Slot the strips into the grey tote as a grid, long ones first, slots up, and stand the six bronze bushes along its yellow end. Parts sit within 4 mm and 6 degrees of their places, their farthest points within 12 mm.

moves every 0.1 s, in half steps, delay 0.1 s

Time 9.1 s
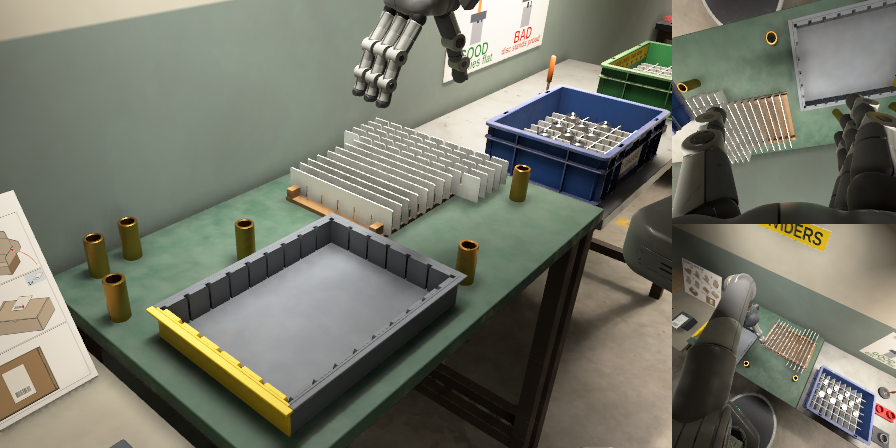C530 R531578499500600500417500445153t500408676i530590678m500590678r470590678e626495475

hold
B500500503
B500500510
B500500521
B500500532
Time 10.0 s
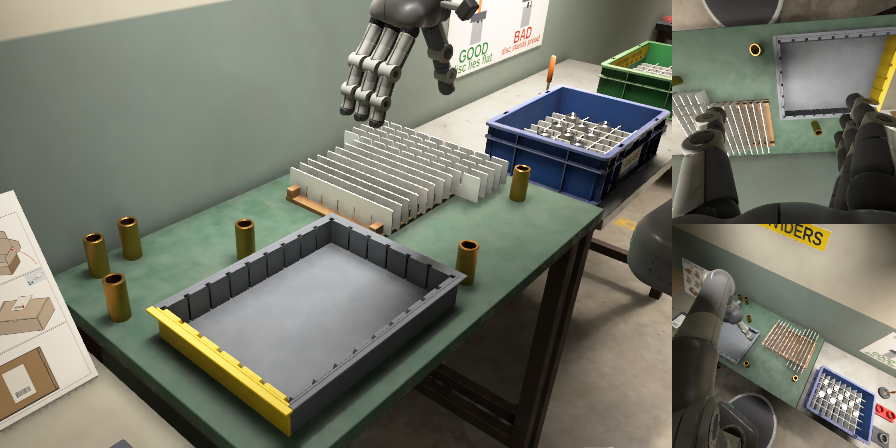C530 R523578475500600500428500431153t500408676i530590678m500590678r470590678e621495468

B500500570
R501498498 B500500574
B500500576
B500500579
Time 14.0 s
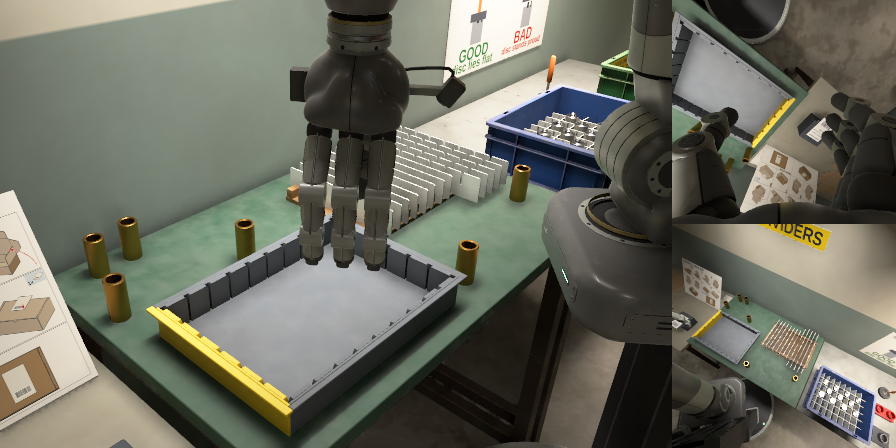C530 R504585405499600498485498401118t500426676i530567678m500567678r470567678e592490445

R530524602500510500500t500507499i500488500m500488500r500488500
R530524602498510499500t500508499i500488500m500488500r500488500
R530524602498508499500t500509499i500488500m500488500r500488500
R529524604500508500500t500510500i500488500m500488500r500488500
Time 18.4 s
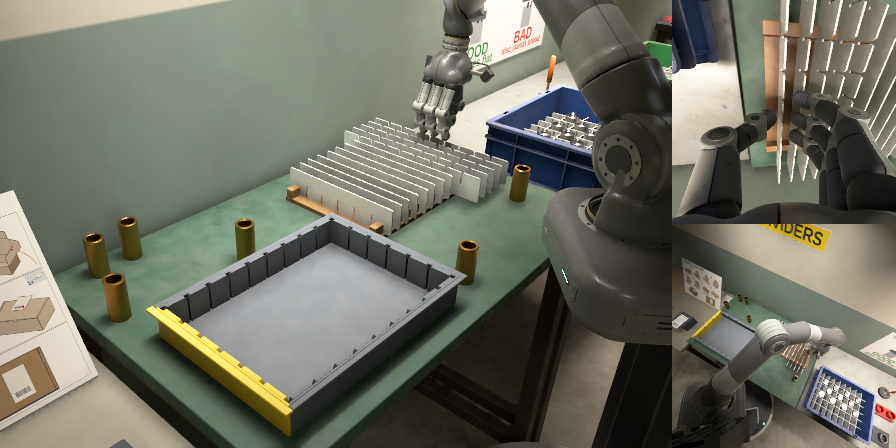C530 R560640600491599490433486427016t500479675i530518678m500518678r470518678e572527519

R500524500t500504500i500495500m500495500r500495500
R502518501i500495500m500495500r500495500
Rt500504501i500495500m500495500r500495500
R498502499t500504501i500495500m500495500r500495500
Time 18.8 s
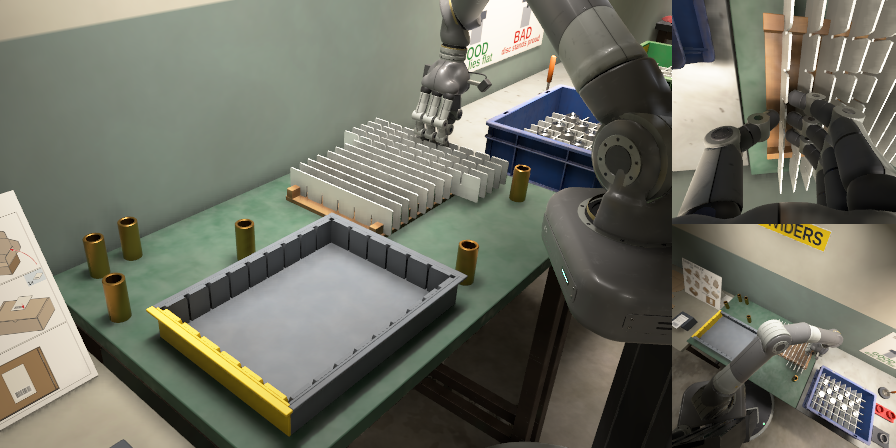C530 R560644600491599490433486427007t500482676i530512678m500512678r470512678e572529520

Rt500504500i500495500m500495500r500495500
R499500497t500506500i500496500m500496500r500496500
Rt500503500
Rt500509496i500496498m500496498r500496498
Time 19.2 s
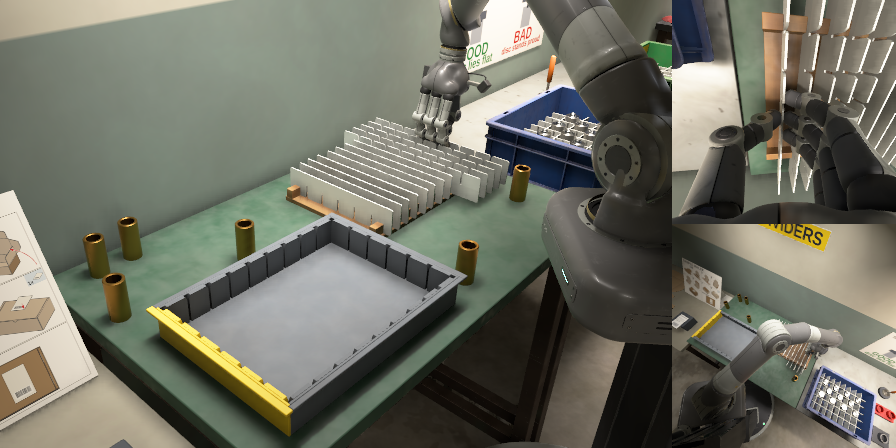C530 R560644600491599490433487427000t500486677i530509679m500509679r470509679e572529520

Rt500517491i500491495m500491495r500491495
R500498500t500523488i500488494m500488494r500488494
R500486500
R500468500i500488495m500488495r500488495
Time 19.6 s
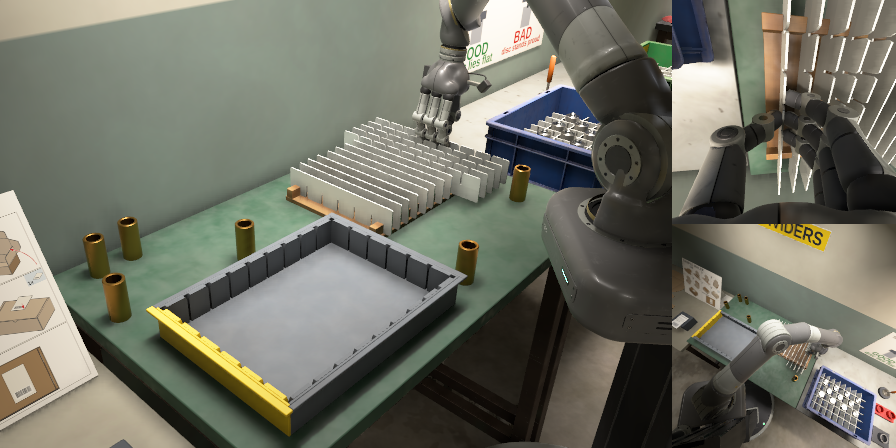C530 R560643600491599490433487427000t500488675i530508678m500508678r470508678e572529520

R500444500
R497428497
R487426480500506500500e495464464
R475438455498514499500
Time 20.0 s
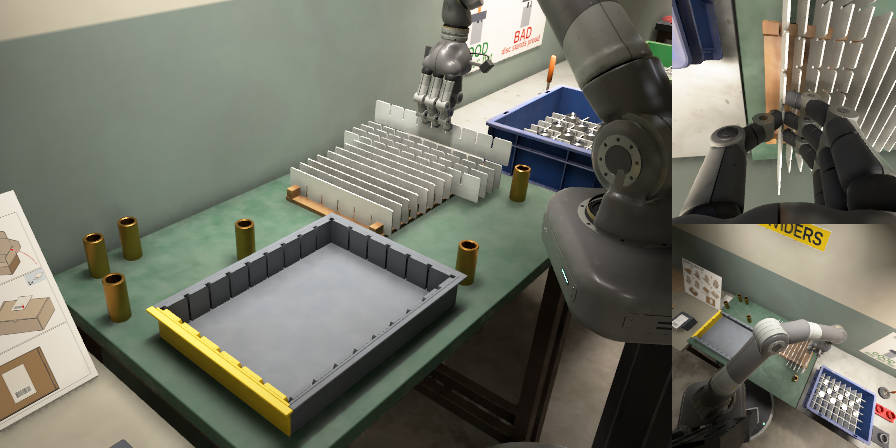C530 R559629599491599491432487428000t500488675i530507678m500508678r470508678e573522514

R457462431498522499500
R447482416498528499500
R444494409498532499500
R443498406498532499500
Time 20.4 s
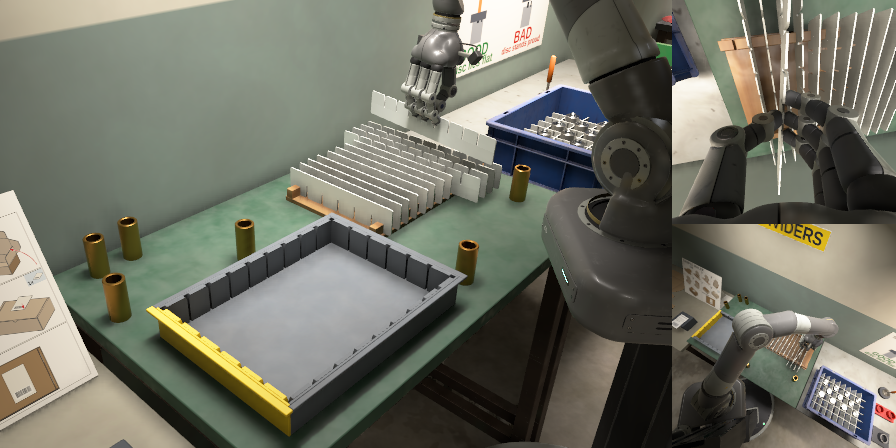C530 R548624581489599492419486443000t500488675i530507678m500508678r470508678e569511499

R443500406498530499500
R442500408498530499500
R442500408498532499500e489472431
R441500405498532499500
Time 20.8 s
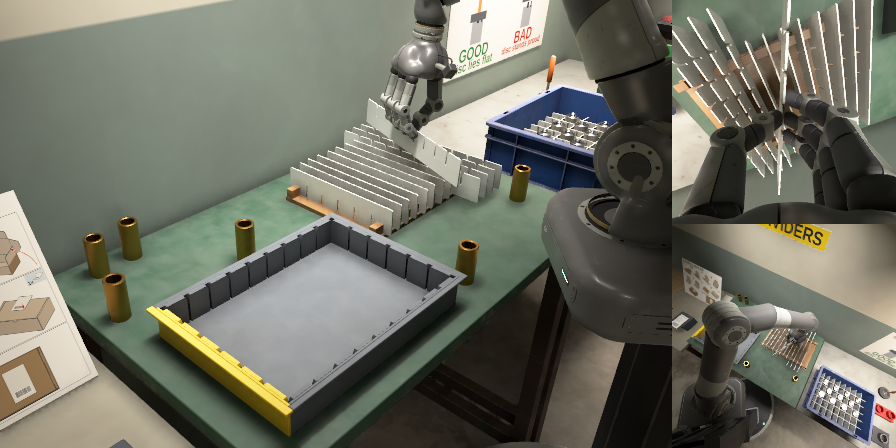C530 R535624561488599494408486464000t500488675i530507678m500508678r470508678e567504484

R441500405498530499500
R443498406498530499500
R443498406498532499500
R442500408498532499500
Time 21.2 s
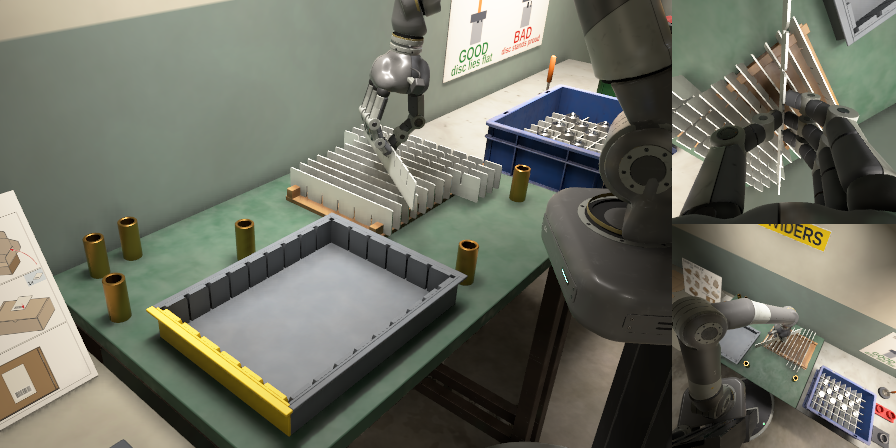C530 R522624540487599497402487487000t500488675i530507678m500507678r470508678e568499470

R442500408498530499500
R442500408498530499500
R443500406498532499500
R443500406497532501500
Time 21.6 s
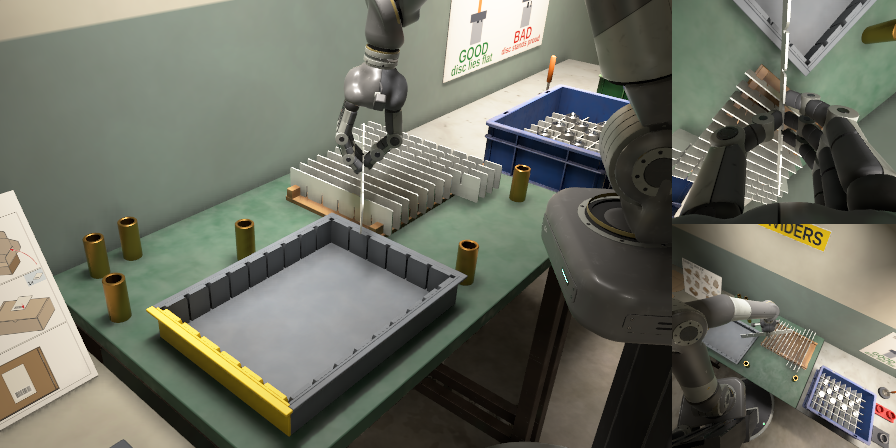C530 R509624520487599499401488511000t500488675i530507678m500507678r470508678e569497460

R443498406499532502500e497496454
R443500406498532499500
R440500407498530499500
R441500410499530502500
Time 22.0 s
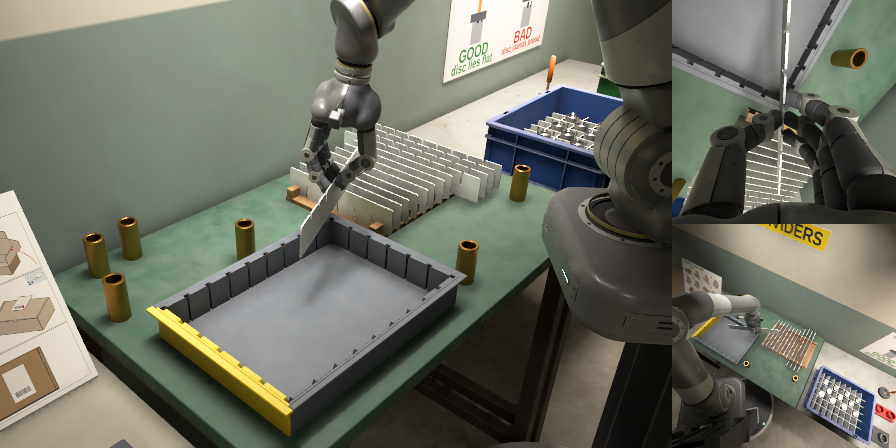C530 R496624499488599502407488534000t500488675i530507678m500507678r470508678e567496450

R443498406499532502500
R444498404497532501500
R442500408498530499500
R445502416498530499500
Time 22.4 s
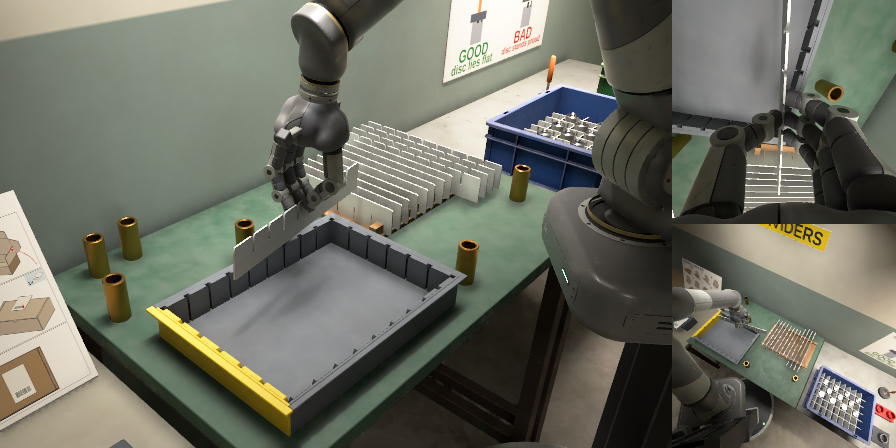C530 R483624479488599504418488555000t500488675i530507678m500507678r470508678e564498440

R455508430499524502500
R466514445499518502500
R482520469499512502500
R493518486
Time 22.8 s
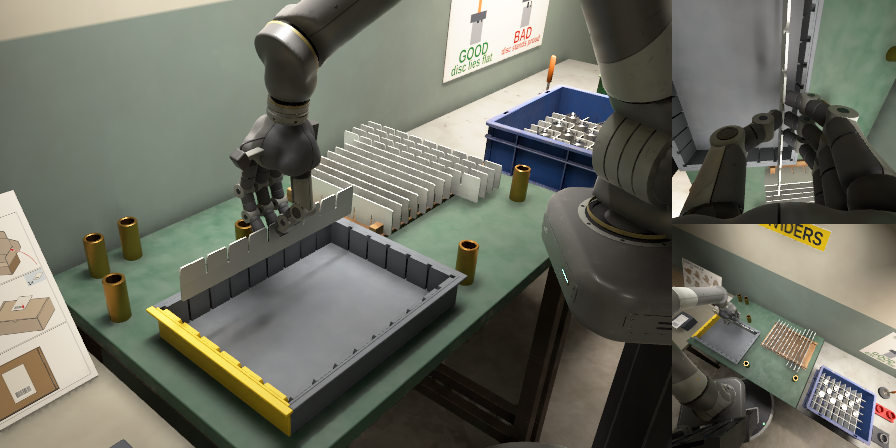C530 R475627467488599506427487567000t500488675i530507678m500507678r470508678e559502432

R499510497
hold
hold
hold
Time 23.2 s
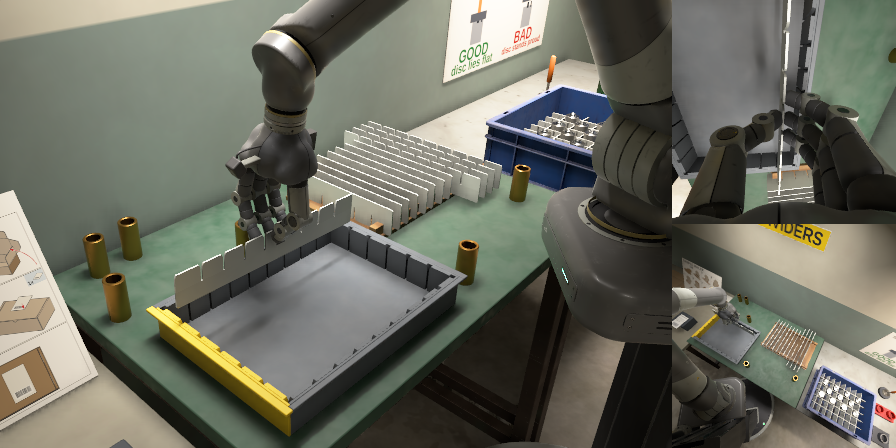C530 R475628466488599506427487567000t500488675i530507678m500507678r470508678e558502432

R501508503497500497500
R500516506496500494500
R498520506
R500518500498500499500
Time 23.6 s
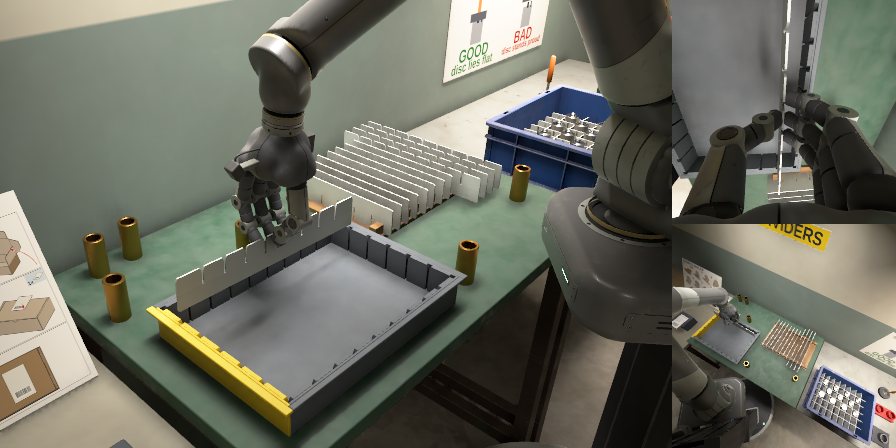C530 R475631467491599504427490567000t500488675i530507678m500507678r470508678e555504433

R503516499
R501514503
R502508505
R506502507
